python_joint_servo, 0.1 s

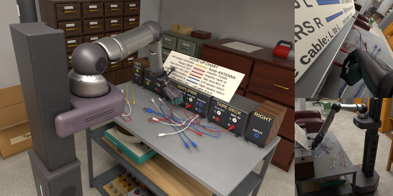R joints -11 83 18 57 109 -62 -23, 676 85 27, 28 0 -96, 1 -100 0, 0, tips 16 37 106, 19 53 108, 7 44 73, -10 40 65, -21 39 58. Torso joints 819. Base. Camera -328 -666 697, 63 63 -46, 73 -68 6
arm.servo_j([-0.192, 1.445, 0.311, 1.002, 1.895, -1.089, -0.405])
arm.gripper.move(0.000)
arm.move_thumb(0.016, 0.037, 0.106)
arm.move_index(0.019, 0.053, 0.108)
arm.move_middle(0.007, 0.044, 0.073)
arm.move_ring(-0.010, 0.040, 0.065)
arm.move_little(-0.021, 0.039, 0.058)
torso.move(0.819)
base.move(0.000, 0.000, 0.000)

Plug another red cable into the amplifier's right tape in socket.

arm.servo_j([-0.192, 1.467, 0.320, 0.937, 1.903, -1.106, -0.451])
arm.move_thumb(0.018, 0.042, 0.104)
arm.move_index(0.020, 0.047, 0.106)
arm.move_ring(-0.010, 0.041, 0.063)
